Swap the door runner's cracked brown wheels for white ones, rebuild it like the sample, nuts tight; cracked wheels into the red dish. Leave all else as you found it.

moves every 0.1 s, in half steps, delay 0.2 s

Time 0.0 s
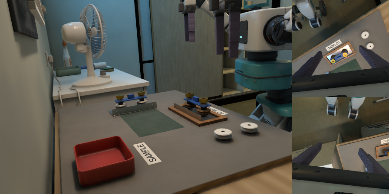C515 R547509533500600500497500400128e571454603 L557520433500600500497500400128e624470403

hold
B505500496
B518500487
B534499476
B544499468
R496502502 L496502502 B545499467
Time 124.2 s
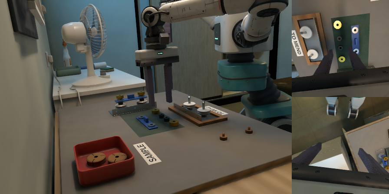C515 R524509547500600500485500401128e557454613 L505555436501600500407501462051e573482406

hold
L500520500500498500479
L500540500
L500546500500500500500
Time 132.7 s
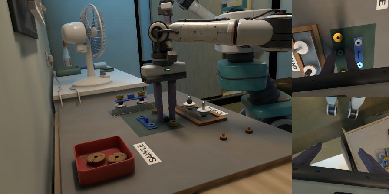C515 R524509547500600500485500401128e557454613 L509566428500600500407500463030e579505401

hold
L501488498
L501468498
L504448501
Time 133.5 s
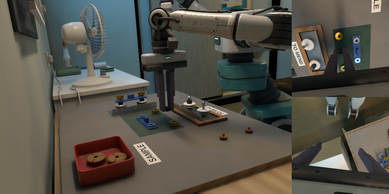C515 R524509547500600500485500401128e557454613 L510555428500600500407500463017e579504401

L550482507e521528498
L544492508e528500496
L540498507e528494496
L534500505e531496495
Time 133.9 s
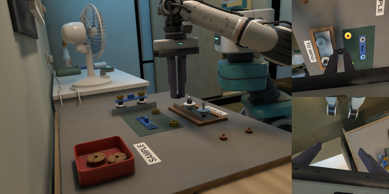C515 R524509547500600500485500401128e557454613 L520548429499600500407499463017e582513401

L534500505e530498497
L534498505e530500497
L536498504e531500498
L542500506e538500498
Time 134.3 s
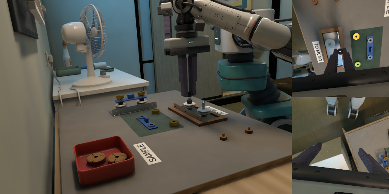C515 R524509547500600500485500401128e557454613 L528548431500600500407500463017e589512400

L538498506e529498501
L519498504e512498501
hold
L500502500
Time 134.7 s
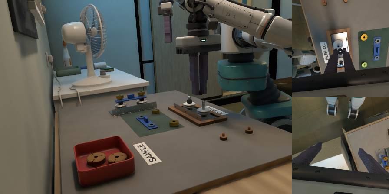C515 R524509547500600500485500401128e557454613 L537547432500600500407500463017e596513400

hold
L500500500
L501504496
L504512488
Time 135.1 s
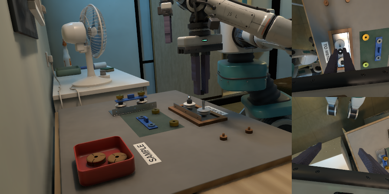C515 R524509547500600500485500401128e557454613 L537547432500600500407500463017e597513400

L505518486
L504518491e510516503
L502516497e506516502
L501516498e503512502
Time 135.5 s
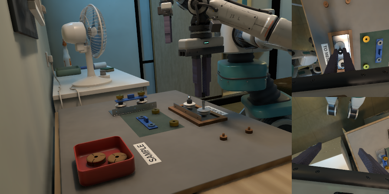C515 R524509547500600500485500401128e557454613 L538550430500600500407500463017e599514400

L500512500e504508501
L500506500e502504501
Le499502502
L500500500
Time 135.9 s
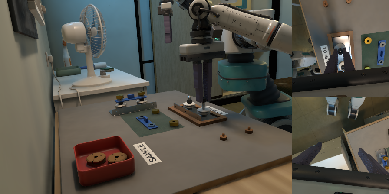C515 R524509547500600500485500401128e557455613 L538553429500600500407500463017e600517400

hold
L500506500
L500516500e500512503
L500526500e502518504
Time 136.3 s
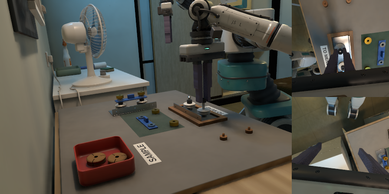C515 R524509547500600500485500401128e557454613 L538553429500600500407500463017e600517400

L500528500
L500520500
L500508500
hold
